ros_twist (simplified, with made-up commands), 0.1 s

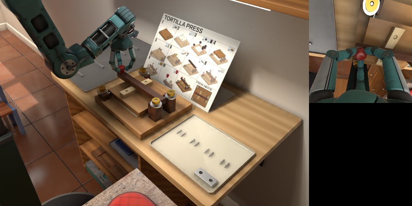R 460 27 134, -4 2 -100, -41 -91 0, 24, tips 0 -19 151, 17 10 151, -19 11 152. Base. Camera -172 -780 723, 57 55 -61, 69 -72 -1

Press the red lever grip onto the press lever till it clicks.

twist: {linear: {x: 0.009, y: -0.007, z: 0.009}, angular: {x: 0.00, y: 0.00, z: 0.00}}
gripper: {position: 0.009}
thumb: {thumb_x: 0.000, thumb_y: 0.000, thumb_z: 0.000}
index: {index_x: 0.000, index_y: 0.000, index_z: 0.000}
middle: {middle_x: 0.000, middle_y: 0.000, middle_z: 0.000}
cmd_vel: {linear: {x: 0.000, y: 0.000}, angular: {z: 0.00}}
